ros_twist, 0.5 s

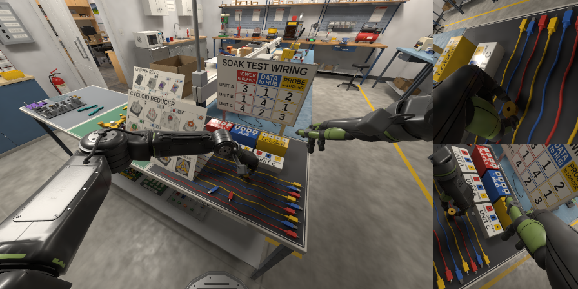R 364 -270 1125, 0 -1 -100, 98 21 0, 0, tips 56 104 74, 20 76 125, 4 133 118, -10 74 120, -40 123 85. L 470 -122 910, 0 0 -100, -36 93 0, 10, tips 15 -28 124, 15 -63 126, 6 -44 64, -10 -41 57, -21 -41 52. Base. Head 0 41. Camera 107 -2 1394, 75 0 -66, 0 -100 0

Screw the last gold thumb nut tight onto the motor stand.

right_twist: {linear: {x: 0.000, y: 0.000, z: 0.000}, angular: {x: 0.00, y: 0.00, z: 0.00}}
right_gripper: {position: 0.000}
right_thumb: {thumb_x: 0.000, thumb_y: 0.000, thumb_z: 0.000}
right_index: {index_x: 0.000, index_y: 0.000, index_z: 0.000}
right_middle: {middle_x: 0.000, middle_y: 0.000, middle_z: 0.000}
right_ring: {ring_x: 0.000, ring_y: 0.000, ring_z: 0.000}
right_little: {little_x: 0.000, little_y: 0.000, little_z: 0.000}
left_twist: {linear: {x: -0.002, y: 0.000, z: 0.030}, angular: {x: 0.00, y: 0.00, z: 0.00}}
left_gripper: {position: 0.000}
left_thumb: {thumb_x: 0.002, thumb_y: -0.002, thumb_z: -0.002}
left_index: {index_x: 0.000, index_y: 0.000, index_z: 0.000}
left_middle: {middle_x: 0.000, middle_y: -0.002, middle_z: -0.001}
left_ring: {ring_x: 0.000, ring_y: -0.003, ring_z: -0.001}
left_little: {little_x: 0.000, little_y: 0.000, little_z: 0.000}
cmd_vel: {linear: {x: 0.000, y: 0.000}, angular: {z: 0.000}}
head: {pan: 0.00, tilt: 0.00}
